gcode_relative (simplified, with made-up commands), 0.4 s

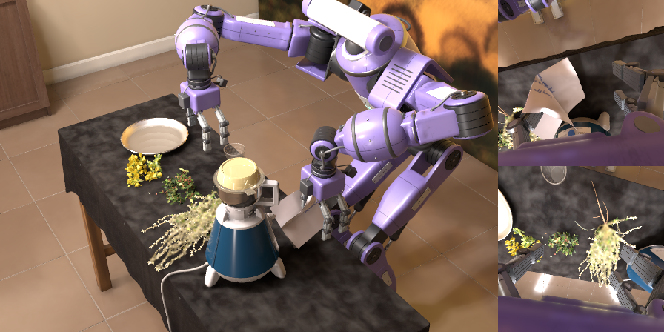R 612 -87 216, 0 0 -100, 0 100 0, 128. L 469 274 91, 0 -5 -100, 1 100 -5, 117. Camera 1337 1375 1256, -42 -70 -58, -85 53 -3

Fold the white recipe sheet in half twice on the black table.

T2 G91 G1 X-0.1 Y20.9 Z5.8 A-0.2 B-0.2 C-0.1 S52.1
